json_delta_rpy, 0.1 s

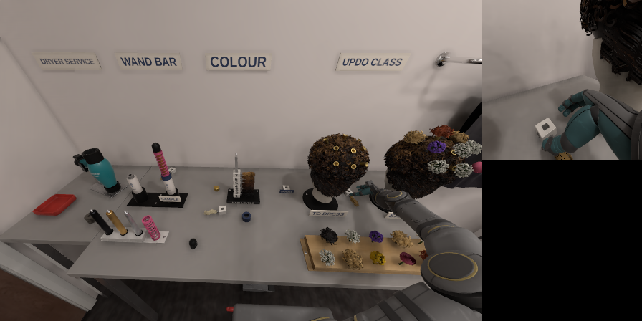R 562 -347 41, 57 40 -72, 58 -81 0, 52, tips 13 7 105, 18 72 105, 3 72 105. Base. Camera 27 161 577, 82 3 -58, 3 -100 0

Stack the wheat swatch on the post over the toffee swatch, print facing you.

{"arm": {"position": {"x": 1.9, "y": 1.9, "z": -2.4}}}
